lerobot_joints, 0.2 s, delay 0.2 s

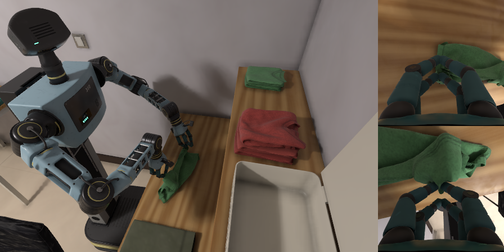R joints 59 25 -89 102 -123 84 9, 389 -39 63, 4 -1 -100, -34 -94 0, 0, tips 18 -11 130, 19 5 131, -19 5 132, -19 -4 132. L joints 15 42 -39 108 38 -60 127, 490 159 64, 44 -29 -85, -15 -96 25, 0, tips 19 3 131, 19 -6 133, -19 -12 130, -19 2 131. Torso joints 757. Base. Camera 661 -608 921, -15 72 -67, 99 16 -5
{"right_j1.pos": 58.7, "right_j2.pos": 25.0, "right_j3.pos": -89.0, "right_j4.pos": 101.8, "right_j5.pos": -123.0, "right_j6.pos": 84.3, "right_j7.pos": 8.6, "right_grip.pos": 0, "right_thumb_x.pos": 18.3, "right_thumb_y.pos": -11.1, "right_thumb_z.pos": 130.4, "right_index_x.pos": 18.6, "right_index_y.pos": 5.5, "right_index_z.pos": 131.3, "right_middle_x.pos": -18.6, "right_middle_y.pos": 5.4, "right_middle_z.pos": 131.5, "right_ring_x.pos": -18.6, "right_ring_y.pos": -3.8, "right_ring_z.pos": 131.9, "left_j1.pos": 15.5, "left_j2.pos": 42.4, "left_j3.pos": -39.3, "left_j4.pos": 108.3, "left_j5.pos": 37.7, "left_j6.pos": -59.9, "left_j7.pos": 126.9, "left_grip.pos": 0, "left_thumb_x.pos": 18.5, "left_thumb_y.pos": 3.1, "left_thumb_z.pos": 131.3, "left_index_x.pos": 18.6, "left_index_y.pos": -5.9, "left_index_z.pos": 133.1, "left_middle_x.pos": -18.6, "left_middle_y.pos": -11.7, "left_middle_z.pos": 130.2, "left_ring_x.pos": -18.6, "left_ring_y.pos": 2.4, "left_ring_z.pos": 131.2, "t1.pos": 756.8, "forward.pos": 0.0, "left.pos": 0.0, "turn_left.pos": 0.0}

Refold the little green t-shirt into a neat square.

{"right_j1.pos": 59.8, "right_j2.pos": 24.9, "right_j3.pos": -89.2, "right_j4.pos": 103.5, "right_j5.pos": -123.7, "right_j6.pos": 85.7, "right_j7.pos": 9.1, "right_grip.pos": 0, "right_thumb_x.pos": 18.2, "right_thumb_y.pos": 15.4, "right_thumb_z.pos": 114.7, "right_index_x.pos": 18.6, "right_index_y.pos": -32.3, "right_index_z.pos": 101.5, "right_middle_x.pos": -18.6, "right_middle_y.pos": -31.5, "right_middle_z.pos": 101.6, "right_ring_x.pos": -18.6, "right_ring_y.pos": 34.1, "right_ring_z.pos": 100.0, "left_j1.pos": 15.5, "left_j2.pos": 42.4, "left_j3.pos": -39.3, "left_j4.pos": 108.3, "left_j5.pos": 37.7, "left_j6.pos": -59.9, "left_j7.pos": 126.9, "left_grip.pos": 0, "left_thumb_x.pos": 18.5, "left_thumb_y.pos": -24.1, "left_thumb_z.pos": 112.9, "left_index_x.pos": 18.6, "left_index_y.pos": 36.0, "left_index_z.pos": 99.2, "left_middle_x.pos": -18.6, "left_middle_y.pos": 24.3, "left_middle_z.pos": 105.5, "left_ring_x.pos": -18.6, "left_ring_y.pos": -33.4, "left_ring_z.pos": 101.4, "t1.pos": 756.8, "forward.pos": 0.0, "left.pos": 0.0, "turn_left.pos": 0.0}
